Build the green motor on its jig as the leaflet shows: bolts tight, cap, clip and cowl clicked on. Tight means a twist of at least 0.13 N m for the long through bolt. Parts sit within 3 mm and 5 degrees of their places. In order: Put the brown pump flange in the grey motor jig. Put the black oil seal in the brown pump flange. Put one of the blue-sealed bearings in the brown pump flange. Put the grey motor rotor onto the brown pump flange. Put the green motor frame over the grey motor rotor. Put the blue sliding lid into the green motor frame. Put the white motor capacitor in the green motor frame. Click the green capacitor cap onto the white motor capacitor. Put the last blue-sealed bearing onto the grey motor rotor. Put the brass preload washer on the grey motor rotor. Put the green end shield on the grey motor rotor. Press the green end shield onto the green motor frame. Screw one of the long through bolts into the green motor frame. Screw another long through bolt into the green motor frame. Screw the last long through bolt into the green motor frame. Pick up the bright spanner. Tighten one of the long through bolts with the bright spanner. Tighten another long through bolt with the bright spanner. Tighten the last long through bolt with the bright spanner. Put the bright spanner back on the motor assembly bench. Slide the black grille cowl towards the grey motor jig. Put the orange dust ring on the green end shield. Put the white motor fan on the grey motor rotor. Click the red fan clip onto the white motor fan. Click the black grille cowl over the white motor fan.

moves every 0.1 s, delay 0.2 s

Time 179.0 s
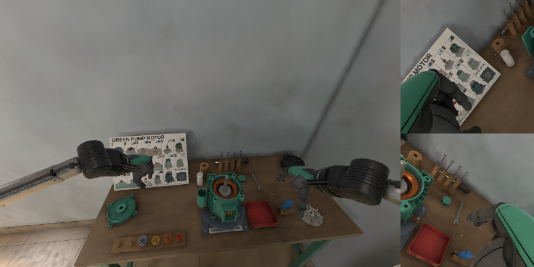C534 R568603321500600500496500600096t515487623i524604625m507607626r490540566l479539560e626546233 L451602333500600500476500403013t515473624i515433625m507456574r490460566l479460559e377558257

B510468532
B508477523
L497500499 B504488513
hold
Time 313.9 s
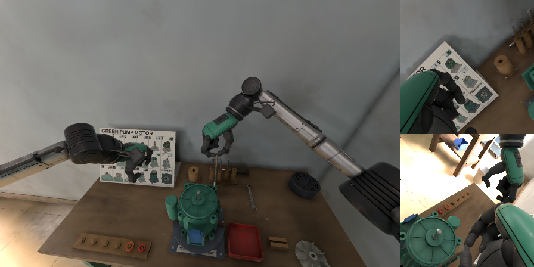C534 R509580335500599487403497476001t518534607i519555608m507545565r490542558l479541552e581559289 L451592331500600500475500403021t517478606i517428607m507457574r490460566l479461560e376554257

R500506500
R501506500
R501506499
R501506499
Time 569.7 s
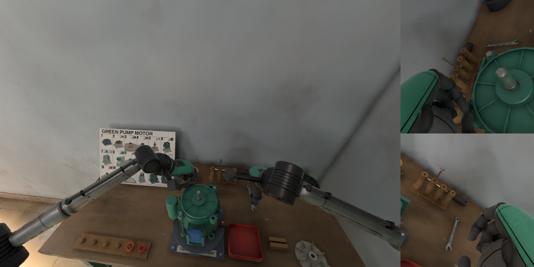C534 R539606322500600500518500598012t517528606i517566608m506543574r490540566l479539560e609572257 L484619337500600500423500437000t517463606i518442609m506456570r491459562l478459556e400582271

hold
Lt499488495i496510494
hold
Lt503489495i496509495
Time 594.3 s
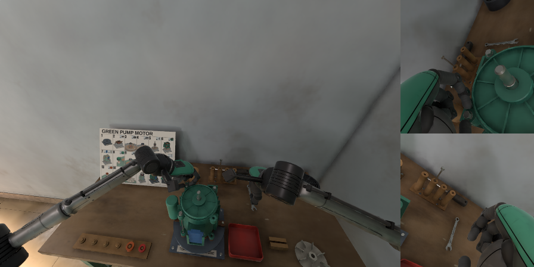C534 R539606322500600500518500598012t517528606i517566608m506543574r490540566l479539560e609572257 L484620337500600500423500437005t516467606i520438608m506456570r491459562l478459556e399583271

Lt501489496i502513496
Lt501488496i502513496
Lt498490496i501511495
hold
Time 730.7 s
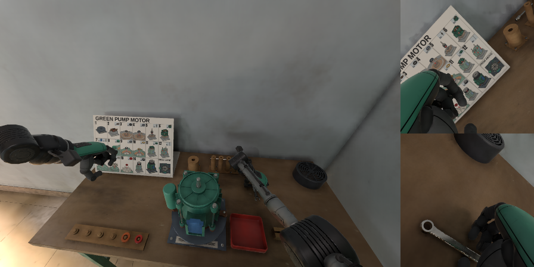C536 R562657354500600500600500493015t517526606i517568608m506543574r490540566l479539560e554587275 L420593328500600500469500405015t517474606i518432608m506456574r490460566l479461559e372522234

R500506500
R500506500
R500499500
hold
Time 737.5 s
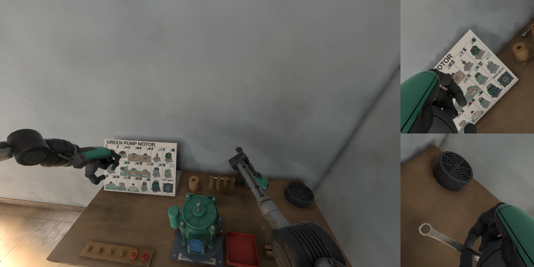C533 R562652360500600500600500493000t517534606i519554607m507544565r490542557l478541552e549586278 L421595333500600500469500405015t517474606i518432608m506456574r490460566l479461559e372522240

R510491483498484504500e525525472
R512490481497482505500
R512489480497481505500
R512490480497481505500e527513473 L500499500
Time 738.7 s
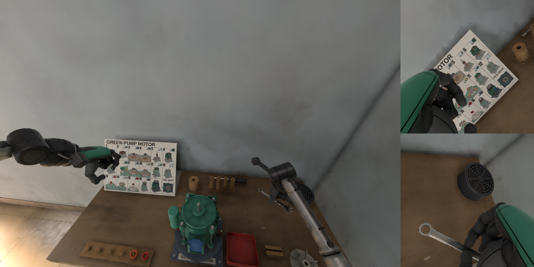C533 R575640338488598483579520558000t517535606i519554607m507544565r490542557l478541552e576602250 L421594333500600500469500405015t517474606i518432608m506456574r490460566l479461559e372522240

R511490480496482505500
R511490481496482505500
R511489481497481505500
R511489481497481505500
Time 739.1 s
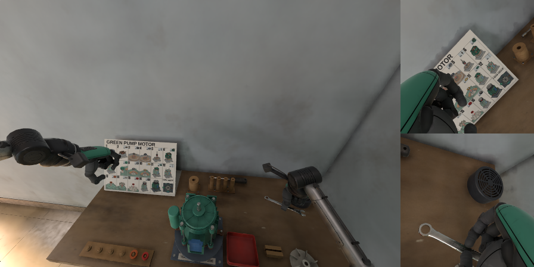C533 R580636328487596474557529577000t517535606i519554607m507544565r490542557l478541552e587600240 L421594333500600500469500405015t517474606i518432608m506456574r490460566l479461559e372522240

R511489480497481505500
R511490481497482505500
R510491482497483505500
R509492484497485504500
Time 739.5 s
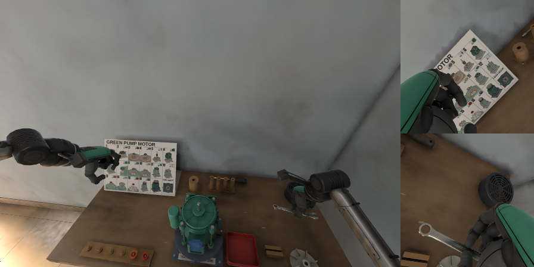C533 R585632320489594467533535588000t517535606i519554607m507544565r490542557l478541553e594598234 L421594333500600500469500405015t517474606i518432608m506456574r490460566l479461559e372522240

R508492486497487503500
R506494489497489503500
R505495492498492503500
R503497495
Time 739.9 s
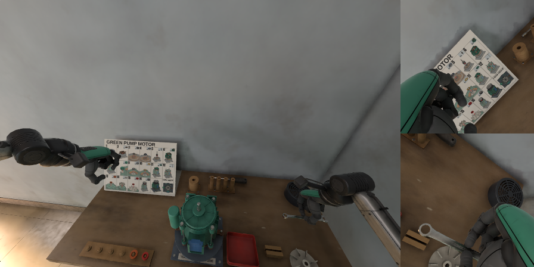C533 R588629315492592462514539591000t517535606i519554607m507544565r490542557l478541552e598595230 L421594333500600500469500405015t517474606i518432608m506456574r490460566l479461559e372522240

hold
R500500499500499500500
hold
hold
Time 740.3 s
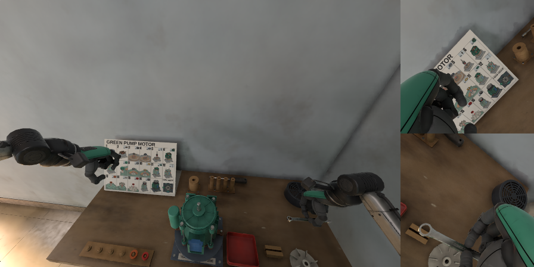C533 R589628313491591460511540591000t517535606i519554607m507544565r490542557l478541553e599594229 L421594333500600500469500405015t517474606i518432608m506456574r490460566l479461559e372522240

hold
B500502500
B499507500
B497515500
B495523500
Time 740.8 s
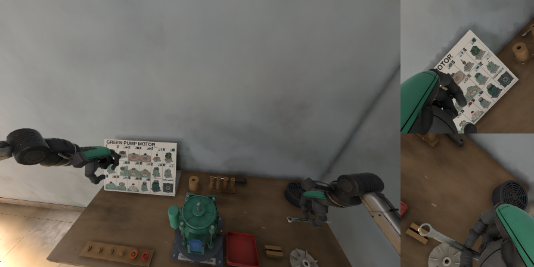C533 R588628313492591460510540591000t517535606i519554607m507544565r490542557l478541553e598594229 L421594333500600500469500405015t517474606i518432608m506456574r490460566l479461559e371522240

B494531500
B493537500
R497498500 B492543501
B491547501
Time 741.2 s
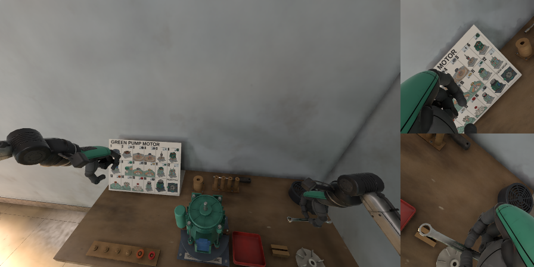C533 R588628313491591460510540591000t517535606i519554607m507544565r490542557l478541553e596594229 L421594333499600500469500405015t517474606i518432608m506456574r490460566l479461559e370522240

B491549500
B491549500
B491549500
B491548501
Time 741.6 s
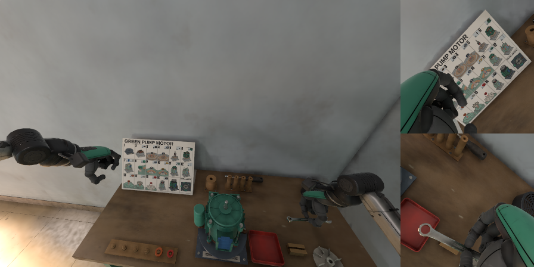C533 R589628313492591460510540591000t517535606i519554607m507544565r490542557l478541552e596594229 L421594333500600500469500405015t517474606i518432608m506456574r490460566l479461559e370522240

Rt501504498i500498500 B492544500
B493539501
B494532500
B495525500
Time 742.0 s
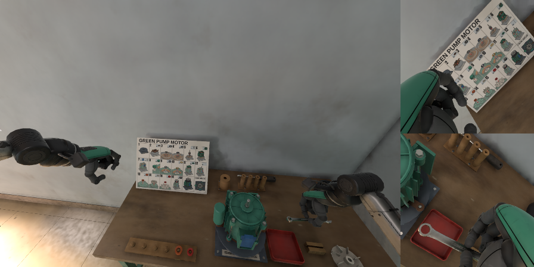C533 R589628313492592460510540591000t517535606i519555608m507544565r490542557l478541552e598594229 L421595333500600500469500405015t517474606i518432608m506456574r490460566l479461559e371522240

B497517500
B498510500
hold
hold
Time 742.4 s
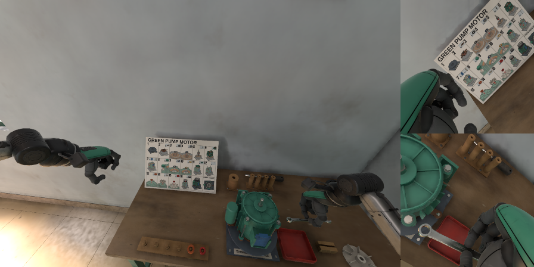C533 R589628313492592461510540591000t517535606i519555608m507544565r490542557l478541552e599594229 L421595333500600500469500405015t517474606i518432608m506456574r490460566l479461559e373522240

hold
hold
hold
R498500500503501500500
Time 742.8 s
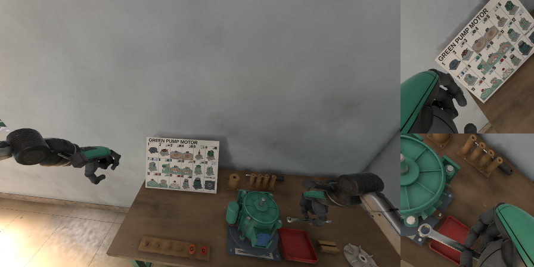C533 R588628313492591460510540591000t517535606i519555608m507544565r490542557l478541552e598594229 L421594333500600500469500405015t517474606i518432608m506456574r490460566l479461559e372522240

R499501499506501501500
R499502498510502501500
R499502498513502501500
R498503498514503502500
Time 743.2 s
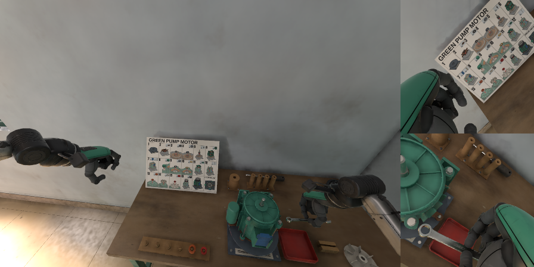C533 R589629313491593465510535593000t517535606i519555608m507544565r490542557l478541552e598595225 L421595333500600500469500405015t517474606i518432608m506456574r490460566l479461559e373522240

R497503498513503502500
R498502498512503501500
R498502499510502501500t502505497i501496498
R499501499508501501500
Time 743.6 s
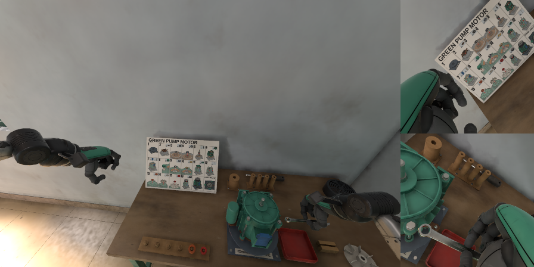C533 R587630313488598484514518597000t517535606i519555608m507544565r490542557l478541552e594597214 L421594333500600500469500405015t517474606i518432608m506456574r490460566l479461559e372522240

R500501499506501501500
hold
hold
hold
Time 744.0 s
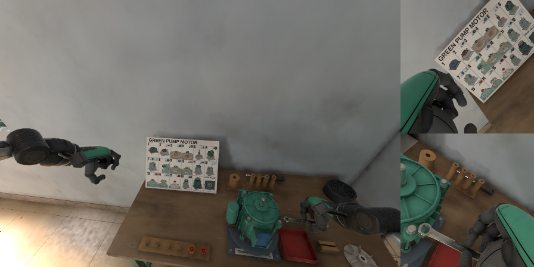C533 R587630313486599494515508598000t518535606i519555608m507544565r490542557l478541552e592598210 L421594333500600500469500405015t517474606i518432608m506456574r490460566l479461559e372522240

hold
R499500500
R499500500
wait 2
R495500501499500497500
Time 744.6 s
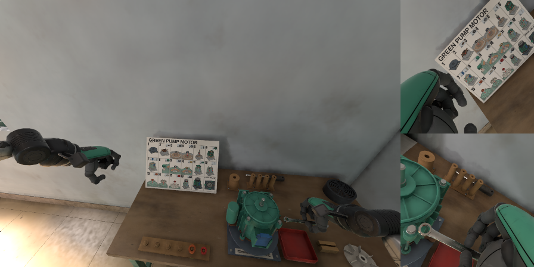C533 R587630313486599494515508599000t518535606i519555608m507544565r490542557l478541553e591598209 L421594333500600500469500405015t517474606i518432608m506456574r490460566l479461559e372522240

R492500502498500494500
R491502502498500494500
R493506501498501495500
R496508501
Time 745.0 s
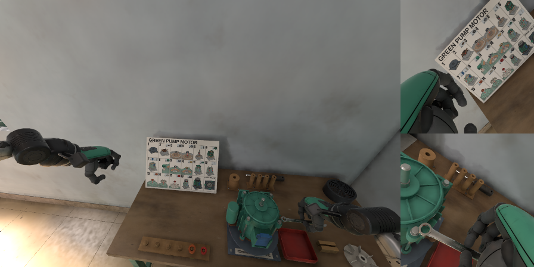C533 R585630314491599493516508598000t518535606i519555608m507544565r490542557l478541552e591598211 L421594333500600500469500405015t517474606i518432608m506456574r490460566l479461559e372522240

R498508500500500499500
R500505500
Rt500505498
hold
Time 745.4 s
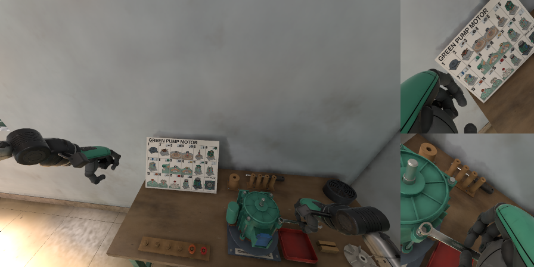C533 R583634314494599492516509598000t518535606i519555608m507544565r490542557l478541553e590599211 L421594333500600500469500405015t517474606i518432608m506456574r490460566l479461559e372522240

hold
R498499500
R497499499
R498499499500500501500
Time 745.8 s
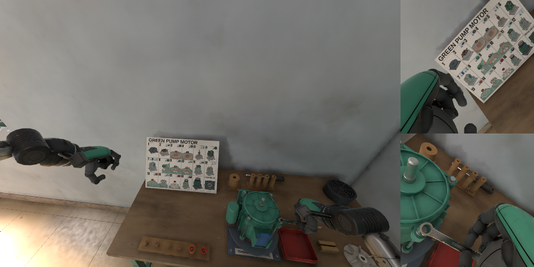C533 R584634314494599492516509598000t518535607i519555608m507544565r490542557l478541552e590599211 L421594333500600500469500405015t517474606i518432608m506456574r490460566l479461559e372522240

hold
R500500500
hold
hold
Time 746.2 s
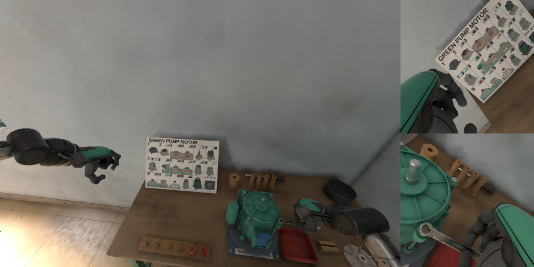C533 R583634314493599492516509598000t518535607i519555608m507544565r490542557l478541552e590599211 L421594333500600500469500405015t517474606i518432608m506456574r490460566l479461559e372522240

R500498500497500496500
R500496500495500493500
R500497501
R500500501
R500502501500501500500
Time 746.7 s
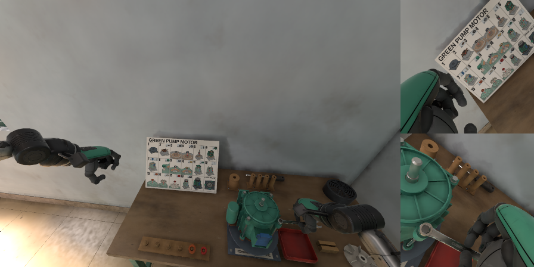C533 R583633313498599489517512598000t518535607i519555608m507544565r490542557l478541552e591599213 L421594333500600500469500405015t517474606i518432608m506456574r490460566l479461559e372522240

hold
R500501500500501500500
R500501500
R500502500500501500500
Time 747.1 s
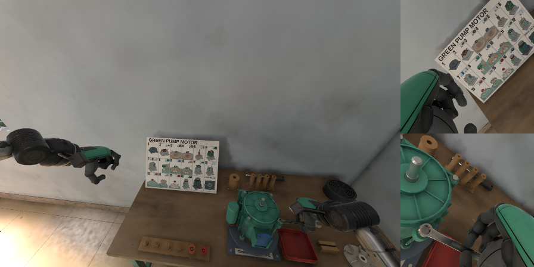C533 R583633314499599488518512598000t517535607i519555608m507544565r490542557l478541553e591599214 L421594333500600500469500405015t517474606i518432608m506456574r490460566l479461559e372522240

hold
R500501499500501500500
R500500499500501500500
hold
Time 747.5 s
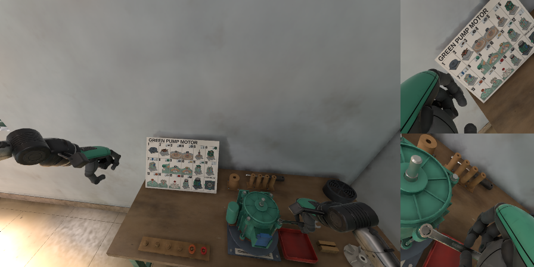C533 R583634314499599488519512597000t517535607i519555608m507544565r490542557l478541553e591599214 L421594333500600500469500405015t517474606i518432608m506456574r490460566l479461559e372522240

R500500500500501500500
hold
R500501500500501500500
hold
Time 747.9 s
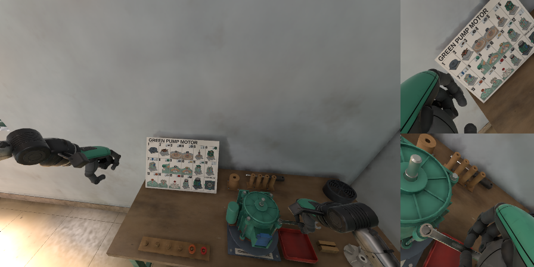C533 R583634313499599488520512597000t517535607i519555608m507544565r490542557l478541553e590599214 L421594333500600500469500405015t517474606i518432608m506456574r490460566l479461559e372522240

hold
hold
R500499497500506500500
R500499494500512500500
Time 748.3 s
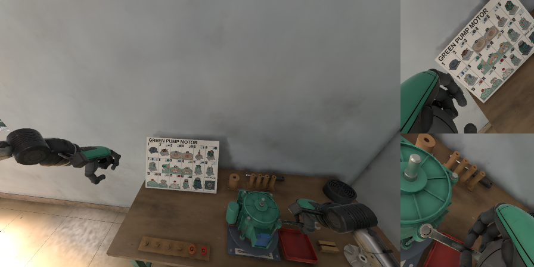C533 R583635313499599488521512597000t517535607i519554608m507544565r490542557l478541553e590599214 L421594333500600500469500405015t517474606i518432608m506456574r490460566l479461559e372522240

R499500492500515500500
R498500491500514500500
R498500492500514500500
R498500492499514500500
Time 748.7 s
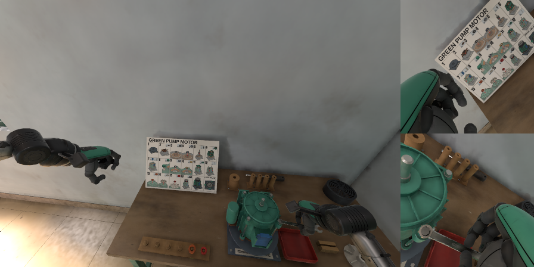C533 R583634311497599488535512593000t517535607i519555608m507544565r490542557l478541553e586601211 L421594333500600500469500405015t517474606i518432608m506456574r490460566l479461559e372522240

R497500493499514499500
R497500493499514499500
R497500493500515500500
R496500493500514500500
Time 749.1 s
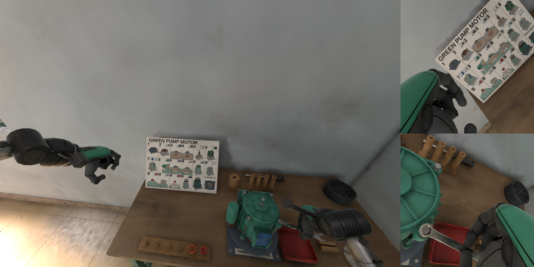C533 R582634308495599489553512584000t517535607i519555608m507544565r490542557l478541552e581603211 L421594333500600500469500405015t517474606i518432608m506456574r490460566l479461559e372522240

R496500493500514500500
R496500493500514500500
R495500494500514500500
R495500494499513500500
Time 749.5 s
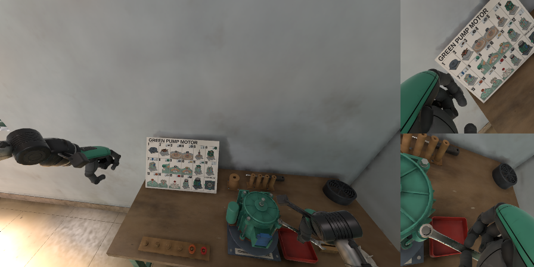C533 R580634306493599490566512574000t517535607i519555608m507544565r490542557l478541552e577605210 L421594333500600500469500405015t517474606i518432608m506456574r490460566l479461559e372522240

R497499496499509500500
hold
hold
hold
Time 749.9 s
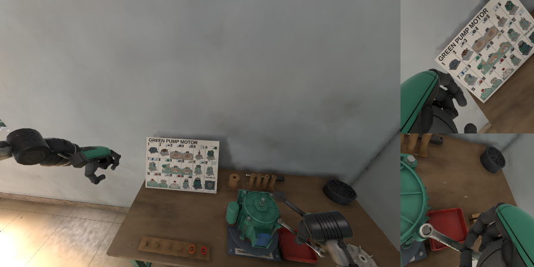C533 R578634303491599491578513561000t517535607i519554608m507544565r490542557l478541553e572606211 L421594333500600500469500405015t517474606i518432608m506456574r490460566l479461559e372522240

hold
R500500500
R500500500500501500500
R498500498500506500500
R495500496500511500500
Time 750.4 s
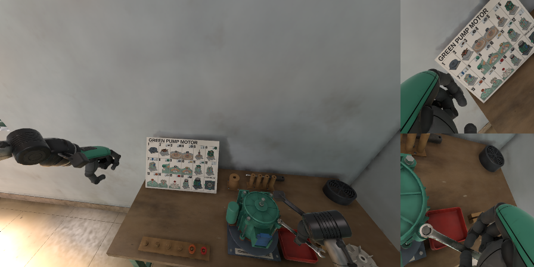C533 R578634303491599491578513561000t517535607i519554608m507544565r490542557l478541552e572606211 L421594333500600500469500405015t517474606i518432608m506456574r490460566l479461559e372522240

R494500495500514500500
R493499495500515500500e494502504
R493500495500516500500e501501506
R493500496500515500500e500501506
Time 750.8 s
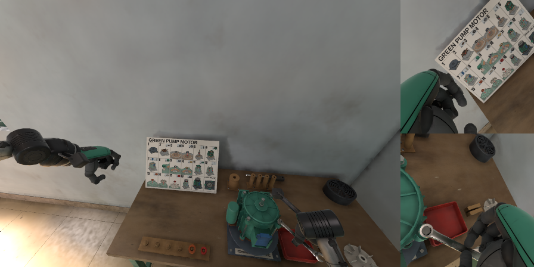C533 R576634302490599493588513546000t517535607i519554608m507544565r490542557l478541552e568607212 L421594333500600500469500405015t517474606i518432608m506456574r490460566l479461559e372522240

R493500496500515500500e499502508
R493499496500515500500e500501509
R492500497499515500500e497502509
R493500497499514500500
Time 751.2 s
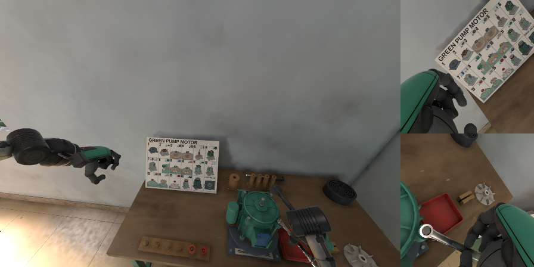C533 R573634300488599496596512526000t517535607i519554608m507544565r490542557l478541553e568608215 L421594333500600500469500405015t517474606i518432608m506456574r490460566l479461559e372522240

R495500498500509500500
hold
hold
hold
